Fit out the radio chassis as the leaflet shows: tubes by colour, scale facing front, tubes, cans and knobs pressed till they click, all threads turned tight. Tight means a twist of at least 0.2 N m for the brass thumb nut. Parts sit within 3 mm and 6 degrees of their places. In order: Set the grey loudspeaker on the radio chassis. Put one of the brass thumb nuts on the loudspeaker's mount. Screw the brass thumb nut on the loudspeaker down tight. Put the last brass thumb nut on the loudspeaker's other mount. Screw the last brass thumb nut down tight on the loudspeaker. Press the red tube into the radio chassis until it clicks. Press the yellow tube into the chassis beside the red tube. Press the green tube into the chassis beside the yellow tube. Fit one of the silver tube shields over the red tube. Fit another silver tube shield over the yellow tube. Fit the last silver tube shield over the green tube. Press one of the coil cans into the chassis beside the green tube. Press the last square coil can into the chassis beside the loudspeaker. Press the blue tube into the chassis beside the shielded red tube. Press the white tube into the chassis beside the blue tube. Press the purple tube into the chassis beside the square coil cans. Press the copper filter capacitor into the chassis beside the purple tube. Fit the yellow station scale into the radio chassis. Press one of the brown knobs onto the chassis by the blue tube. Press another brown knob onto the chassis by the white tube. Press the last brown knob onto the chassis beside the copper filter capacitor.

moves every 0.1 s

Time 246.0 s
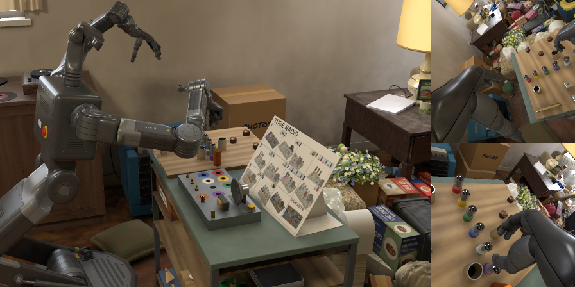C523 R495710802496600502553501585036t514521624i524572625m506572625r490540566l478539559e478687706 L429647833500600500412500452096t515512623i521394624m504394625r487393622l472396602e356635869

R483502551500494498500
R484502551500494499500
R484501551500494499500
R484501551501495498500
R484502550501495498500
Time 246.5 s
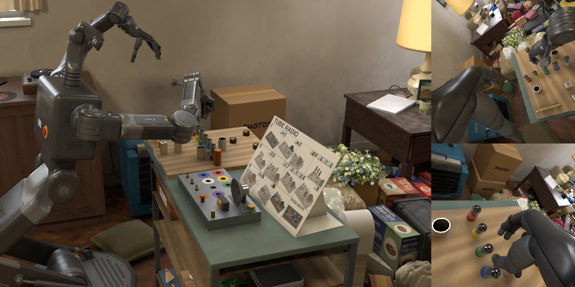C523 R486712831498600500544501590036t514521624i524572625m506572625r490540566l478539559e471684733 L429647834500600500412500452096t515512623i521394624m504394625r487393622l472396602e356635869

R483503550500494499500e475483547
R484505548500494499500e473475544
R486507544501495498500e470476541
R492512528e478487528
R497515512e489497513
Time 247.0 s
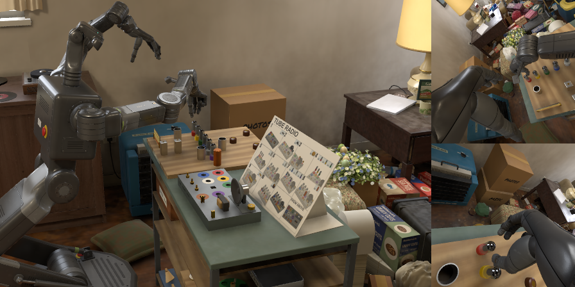C523 R478716855500600499535501594036t514521624i524572625m506572625r490540566l478539559e457674755 L429647834500600500412500452096t515512623i521394624m504394625r487393622l472396602e356635869

R501511502501500500500
hold
hold
hold
hold
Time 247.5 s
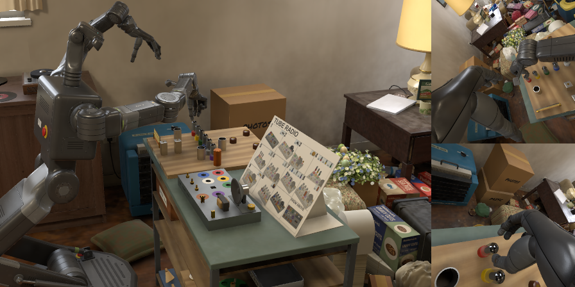C523 R479719856500600500535500594036t514521624i524572625m506572625r490540566l478539559e456675756 L429647833500600500412500452096t515512623i521394624m504394625r487393622l472396602e356635869

hold
R500499497
hold
hold
hold
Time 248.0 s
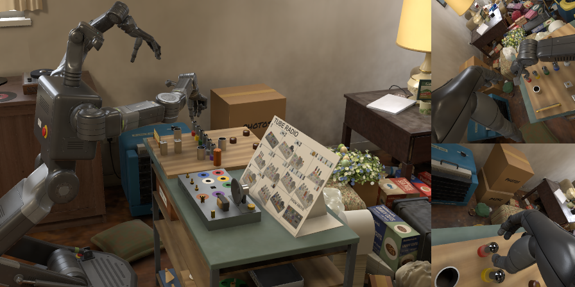C523 R479719855500600500535500594036t514521624i524572625m506572625r490540566l478539559e457675755 L429647834500600500412500452096t515512623i521394624m504394625r487393622l472396602e356635869

R500508498e499502500
R500517497t501503500i500499500m501498500e500504499
R500520497t501505500i500496500m501496500e500507500
R500518498m500495500e498509501
R500511499t500504500i500496500m500495500
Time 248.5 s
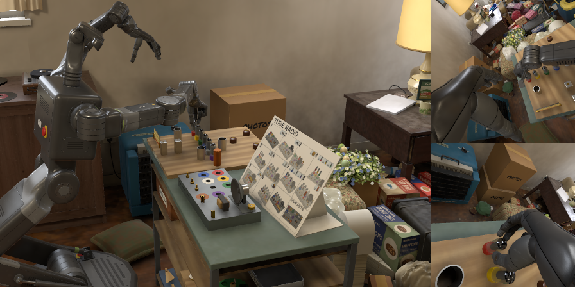C523 R479728855500600500535500594028t515526624i524568625m506568625r490540566l478539559e457677755 L429647834500600500412500452096t515512623i521394624m504394625r487393622l472396602e356635869

R499502499t500504500i500496500m500495500
Rt500504500m500495500
Rt500504500i500496500m500495500
Rt500499500i500496500m500501500
Rm500501500
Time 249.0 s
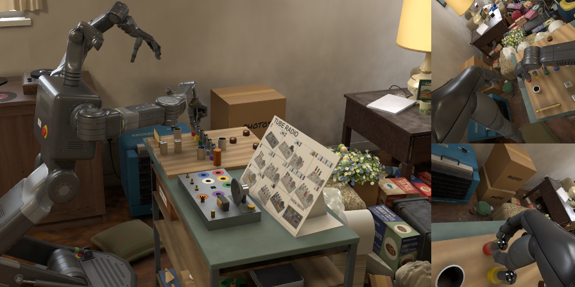C523 R479728855500600500535500594022t515527625i524564625m507564626r490540566l478539559e457678755 L429647834500600500412500452096t515512623i521394624m504394625r487393622l472396602e356635869

Rt501511497i499497499m500494498r500500499l500500499
Rt502521494i499494498m499490496r500500497l501500497
R499497498t501515497i499497499m499493498
R499488498t501516496i499494498m499492497r500500497l501501497
R500477498t501518494i499492497m500490496r500500497
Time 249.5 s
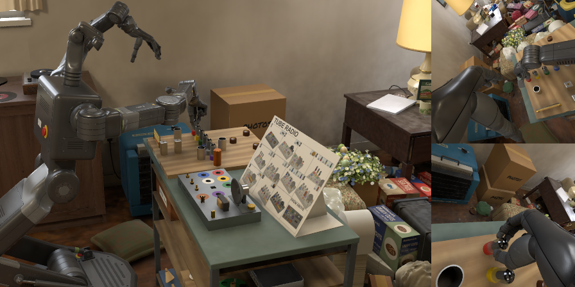C523 R479726855500600500535500594019t516530624i523564625m506563626r490540562l479540556e457677755 L429647834500600500412500452096t515512623i521394624m504394625r487393622l472396602e356635869

R500463499t501519494i499491497l500500498
R499453498r500500497l500500498
R499447496l500500498
R500450491500501500500r500501497l500501498e502469495
R502466475500503500500e518472476
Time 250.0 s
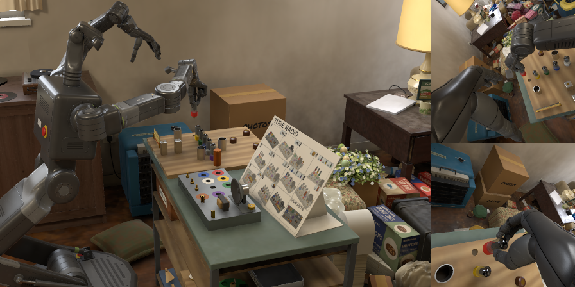C523 R479702853500600500536500593018t516530624i524564625m506563625r490541558l479541553e458665754 L429647834500600500412500452096t515512623i521394624m504394625r487393622l472396602e356635869

R503484457500505500500e532486457
R505498447500507500500t501520493m499489495r500501498l500501498e534499449
R506503446500507500500t501522492i498490497m499487495e528501449
R506506446500507501500t502525490i498488496m499486494
R506506447499507501500t502526490i498487496r499501499
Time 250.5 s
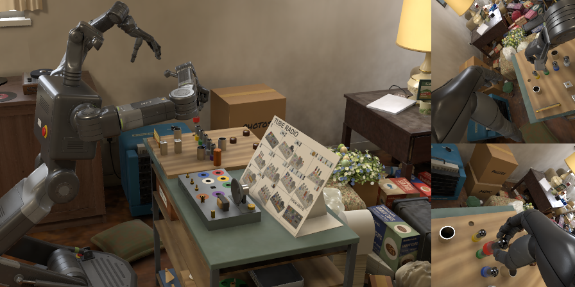C523 R482701828501600501546499589018t516531624i523564625m505563625r490542556l478542551e474661727 L429647833500600500412500452096t515512623i521394624m504394625r487393622l472396602e356635869

R508506446499507501500
R510506446500507500500m500485493
R511506447500507500500e508502452
R511506447499507501500e505502452
R512505447499507501500e501502453
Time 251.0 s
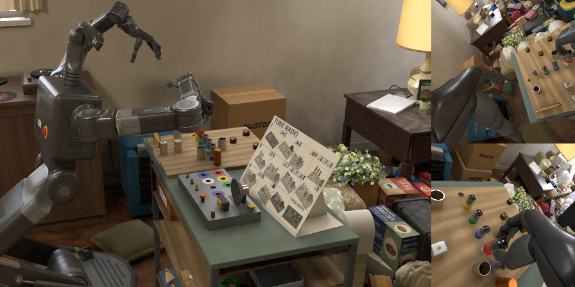C523 R487705800500600500557499582018t516531624i523564625m505563625r490543556l478542551e479662701 L429647833500600500412500452096t515512623i521394624m504394625r487393622l472396602e356635869

R513505448500507500500
R515505448500507500500
R515507448499507501500t500518493i499491497m500489495r500501500
R516506450499507500500t500519493
R517505450499507500500t500518494i499492497m500490496e487502456
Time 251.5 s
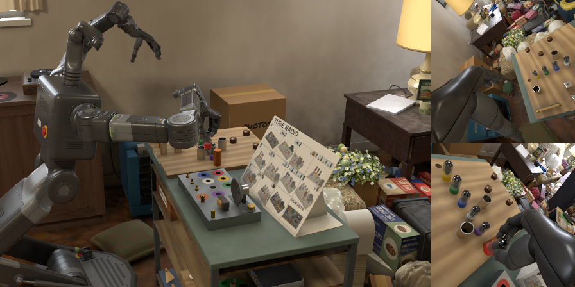C523 R496709770500600500569499573018t515530624i523563625m506563625r490543556l478542551e476666675 L429647833500600500412500452096t515512623i521394624m504394625r487393622l472396602e355635869

R518504450500507500500
R519505451500507500500i499492498
R518509454500506500500
R517511459499505500500
R511515475499504500500
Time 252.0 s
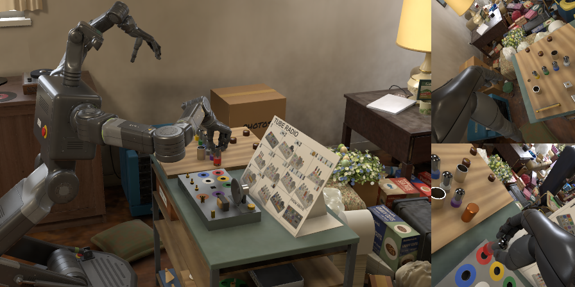C523 R506714746500600500576500564018t515530624i524563625m506563625r490543556l478542551e467669654 L429647833500600500412500452096t515512623i521394624m504394625r487393622l472396602e355635869

R504516489
R500511497
hold
hold
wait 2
R499499501
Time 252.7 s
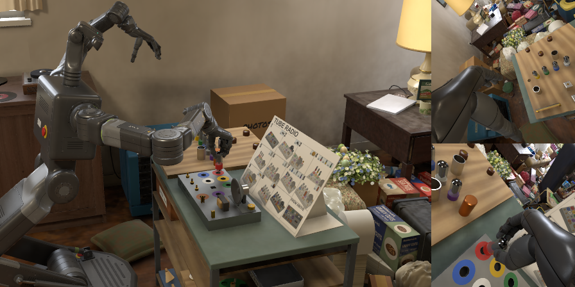C523 R507718744500600500577500564018t515530624i524563625m506563625r490543556l478542551e466670652 L429647833500600500412500452096t515512623i521394624m504394625r487393622l472396602e356635869

R499499502
hold
hold
hold
R498499500501500500500
R496499499501500499500
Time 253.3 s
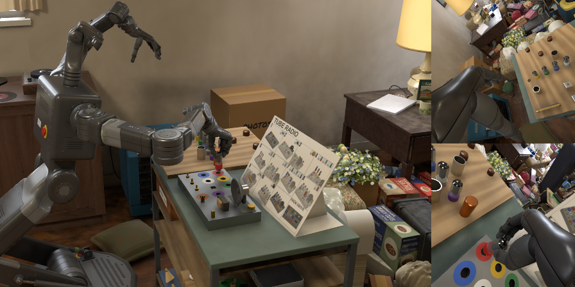C523 R506718745500600500577499564018t515530624i524563625m506563625r490543556l478542551e466670653 L429647833500600500412500452096t515512623i521394624m504394625r487393622l472396602e356635869

R496500498501500499500
R497502499
R498504500
R499504500
R499504500
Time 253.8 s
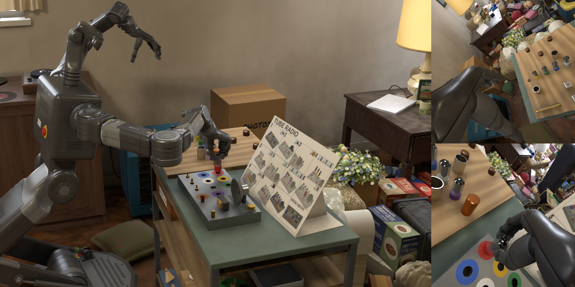C523 R506720744501600501577498564018t515530624i524563625m506563625r490543556l478542551e465671652 L429647833500600500412500452096t515512623i521394624m504394625r487393622l472396602e356635869

R499504500
R499505500
R499504500
R499504500
R499504500
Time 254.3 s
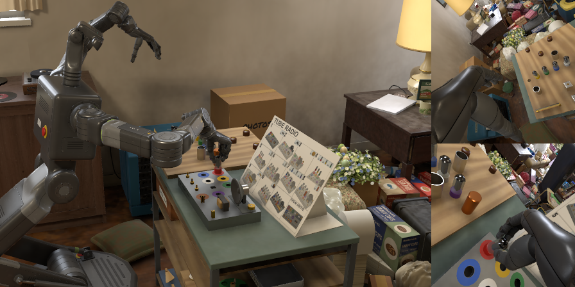C523 R506723745501600501577498564018t515530624i523563625m506563625r490543556l478542551e465672652 L429647833500600500412500452096t515512623i521394624m504394625r487393622l472396602e356635869

R499505500t501519494i499491497m500489495
R499507500t502522493i498490497m500487495
R499509500t502525491i498488496m500486494
R499511499t502526491e500500499
R499511498
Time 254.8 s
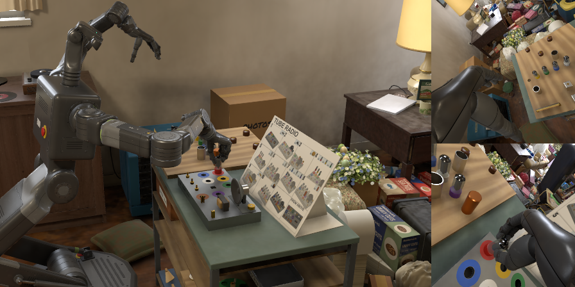C523 R506723745502600502577497564018t514530624i523562625m506563625r490543556l478542551e465672652 L429647833500600500412500452096t515512623i521394624m504394625r487393622l472396602e356635869

Rt504527490
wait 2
R498511499t501514496i499495499m500493498
Rt499500500i500499500m500499500
Rt500499500i500501500m500501500
R499504500t500498500i500501500m500501500
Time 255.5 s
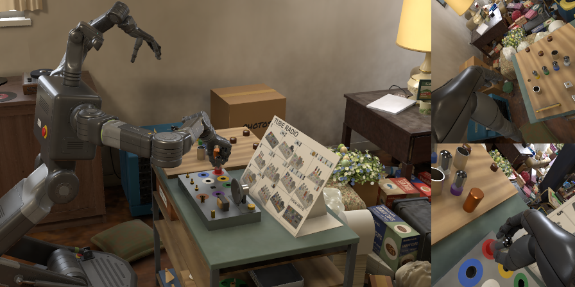C523 R506726745501600501577499564021t514528624i524564625m506565625r490543556l478542551e465673652 L429647833500600500412500452096t515512623i521394624m504394625r487393622l472396602e356635869

R498491500t500498500i500502500m500501500
R496480503t500498500i500503500m500502500
R491476516500497499500t500494500i500507500m500507500r500498504l500499503
R485478531500494500500m500508499r500499503
R482486542500493500500m500505500r500498507l501498506e518493532
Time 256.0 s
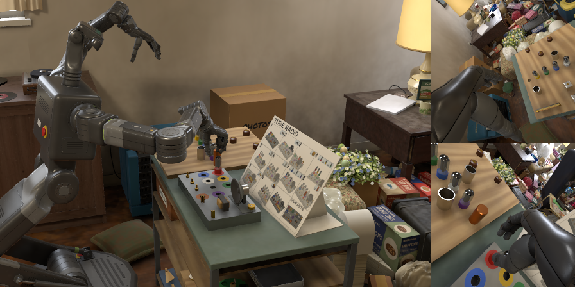C523 R502718751501600501574498567033t514523624i524570625m506571625r490542559l478541553e468671656 L429647833500600500412500452096t515512623i521394624m504394625r487393622l472396602e356635869

R481493548500493500500i500502500m500501500r500500504l500499503
R480496550500492500500t501500500r500500504l500500503
R481497550500492500500r500500502l500500502
R483497549500492500500r500500502e513497546
R484497550500492500500e511496547
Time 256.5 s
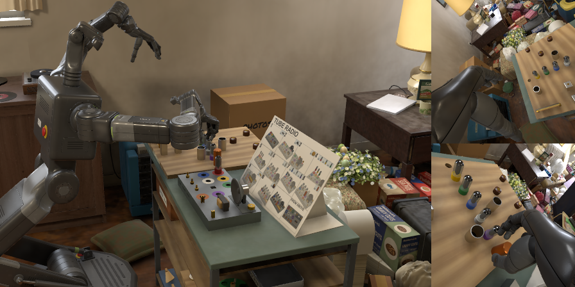C523 R493716778501600501564499577036t515522624i524572625m506572625r490541564l478540558e477669679 L429647833500600500412500452096t515512623i521394624m504394625r487393622l472396602e356635869

R486496551500492500500r500499501l501500501e508497548
R487497551500492500500r500499501e505499549
R489496551501492500500e501499549
R489497551501492500500r500500501l500499501e498500549
R490496552500492500500
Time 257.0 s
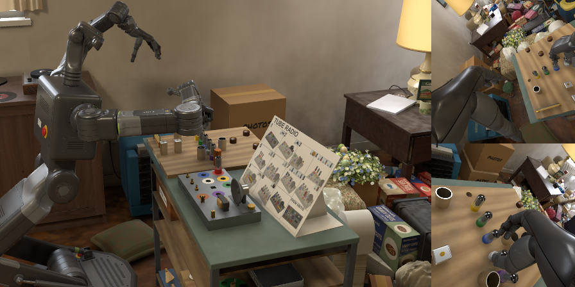C523 R486714806500600500552500586036t515522624i524572625m506572625r490540566l479539559e479667706 L429647833500600500412500452096t515512623i521394624m504394625r487393622l472396602e356635869

R492497551500492499500
R494497552501492499500
R495498551501493500500
R496500549501493500500
R498504543501493500500
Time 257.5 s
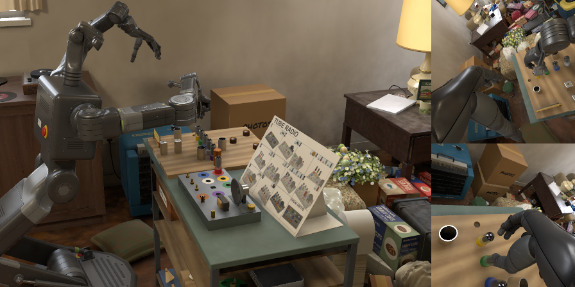C523 R483714837499600500537501593036t515522624i524572625m506572625r490540566l478539560e472669733 L429647834500600500412500452096t515512623i521394624m504394625r487393622l472396602e356635869

R499511527e485506529
R500515511501498499500
R501511501
hold
hold
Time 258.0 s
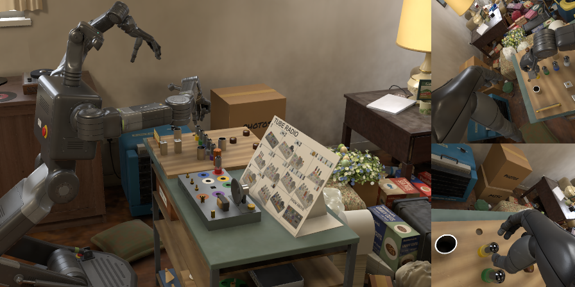C523 R483719842500600500534500594036t515522624i524572625m506572625r490540566l478539560e468672740 L429647833500600500412500452096t515512623i521394624m504394625r487393622l472396602e356635869

hold
hold
hold
R500499498
R500498497
hold
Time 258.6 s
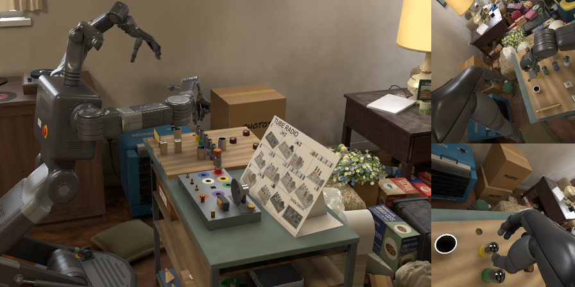C523 R483719842500600500535500594036t515522624i524572625m506572625r490540566l478539560e468672740 L429647834500600500412500452096t515512623i521394624m504394625r487393622l472396602e356635869

hold
R500499499
hold
R499504499
R499512499499500500500
R499519499t500504500i500496500m500496500
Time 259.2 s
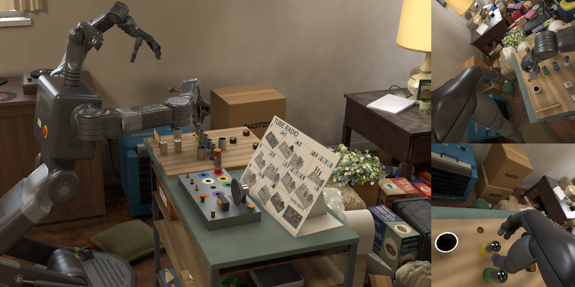C523 R483722842500600500535500594036t515522624i524572625m506572625r490540566l478539560e468673740 L429647834500600500412500452096t515512623i521394624m504394625r487393622l472396602e356635869

R500520499
R500515498t500504500i500496500m500496500
Rt500503500i500496500m500496500
Rt500503500i500496500m500496500
R500499499t500503500i500496500m500496500
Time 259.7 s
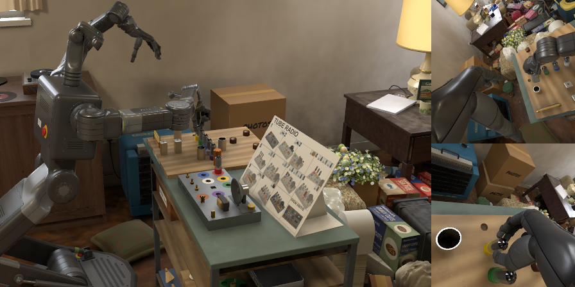C523 R483728842500600499535501594023t515527624i524565625m506565625r490540566l478539560e468677741 L429647834500600500412500452096t515512623i521394624m504394625r487393622l472396602e356635869

Rt500503500i500496500m500495500
Rt500499500i500496500m500498500
Rt500509498i499497499m500497499r500500499l501500499
Rt502520493i499493497m500492496r500500497l501500497
Rt503529489i498489495m499488494
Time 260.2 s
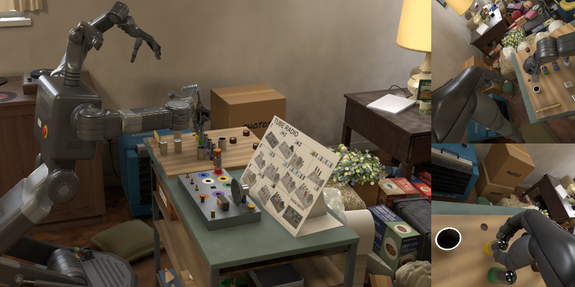C523 R483728842500600499535501594018t516530624i524563625m506564625r490540564l479539558e467677741 L429647834500600500412500452096t515512623i521394624m504394625r487393622l472396602e356635869

R499493499t503526490i498488496r500500497l501500497
R499482499t502525491i498487496m499487494r500500497l501501497
R500467499
R500454498r500500497l500500498e500475501
R501449491500502500500l500500498e503471494
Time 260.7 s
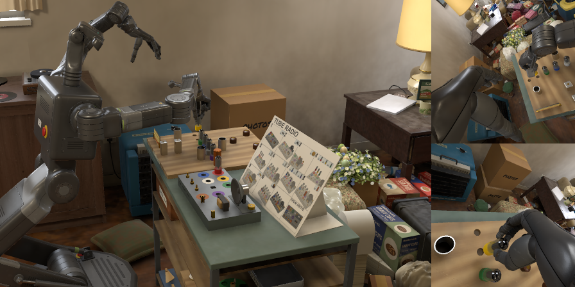C523 R483716842500600500535500594018t516531624i524563625m505563625r490540560l479540554e468670741 L429647834500600500412500452096t515512623i521394624m504394625r487393622l472396602e356635869

R504454477500504500500r500501497l500500498e509475481
R508465463500506500500e515481467
R512477453500508501500e517486458
R513486447500510501500r500501498l500501499
R513488445500510500500
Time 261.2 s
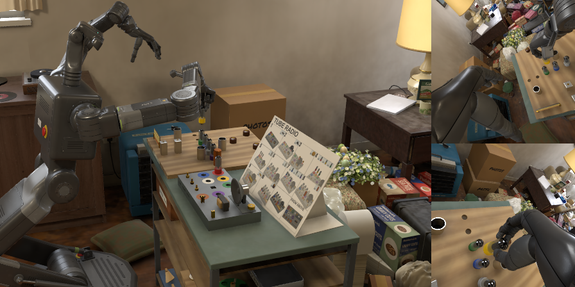C523 R488700822500600500546500589018t516531624i524563625m505563625r490541557l479540552e475660722 L429647833500600500412500452096t515512623i521394624m504394625r487393622l472396602e356635869

R513490445500510500500
R512491445499510501500r499501499l500501499
R513492445499510501500e504497452
R513493444500510500500e501497452
R513495444499510500500e498499453
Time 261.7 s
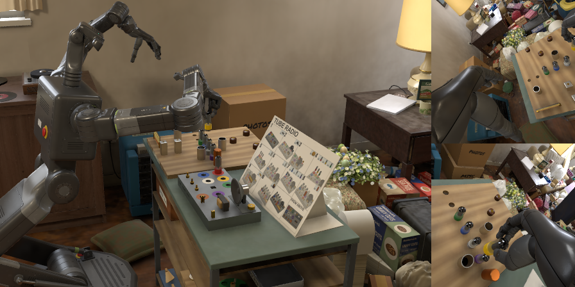C523 R496695790500600500564500577018t516531624i524563625m505563625r490542556l478541551e479659695 L429647833500600500412500452096t515512623i521394624m504394625r487393622l472396602e356635869

R513495445499509500500e494498452
R513496444500510500500
R513498445500510501500
R513500445499510501500
R513500445499510500500
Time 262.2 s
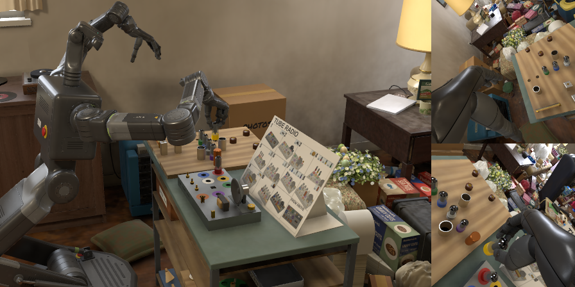C523 R503694760500600500577500564018t516531624i524563625m505563625r490542556l478541551e474660670 L429647833500600500412500452096t515512623i521394624m504394625r487393622l472396602e355635869

R513500446499509500500
R513501445500510500500
R512507448500509500500e479507464
R510516454499508500500e479506468
R507529467499506500500
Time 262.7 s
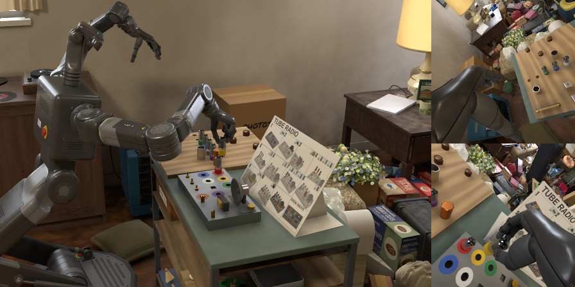C523 R510700733500600500586500551018t516531624i524563625m505563625r490542556l478541551e463664649 L429647833500600500412500452096t515512623i521394624m504394625r487393622l472396602e356635869

R503541485
R500543497
R499534500t501525491r500501500
R499519500
R498507500
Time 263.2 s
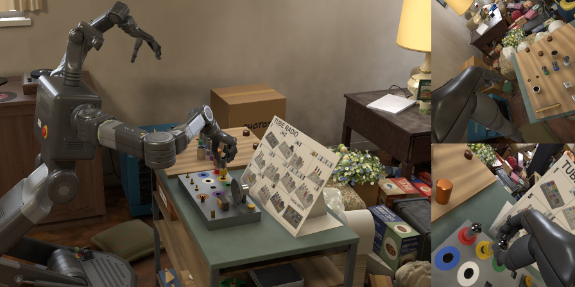C523 R510717731500600499587500550017t515531624i524563625m505563625r490543556l478541551e460670645 L429647833500600500412500452096t515512623i521394624m504394625r487393622l472396602e356635869

hold
hold
hold
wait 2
R499498502
hold
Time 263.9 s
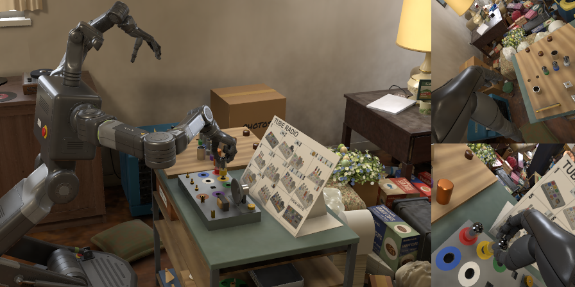C523 R510717731500600499587500550017t515531624i524563625m505563625r490543556l478541551e460670645 L429647833500600500412500452096t515512623i521394624m504394625r487393622l472396602e356635869

hold
hold
R499499500501500500500
R499500500502500500500
R499501500
R499502500
